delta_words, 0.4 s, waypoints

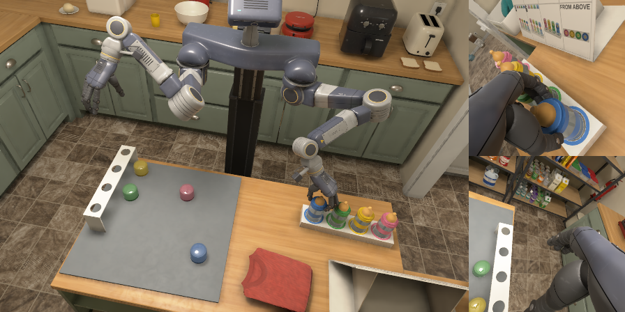R -372 708 878, 0 100 0, -58 0 -82, 96, tips 15 -12 123, 21 106 124, 4 106 125, -13 107 122, -28 104 102. L 378 990 705, 1 100 -1, -83 1 56, 50, tips 15 -14 124, 24 -79 125, 6 -80 125, -10 -40 60, -21 -40 54. Base. Camera 1113, 5 73 68, 100 -7 0

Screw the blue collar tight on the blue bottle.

R right 1 near 1 tipaway 0 L down 8 away 2 tipaway 1 cw 46 close 15t502472494i499515498m500514497r500500498l500500499 B500500500
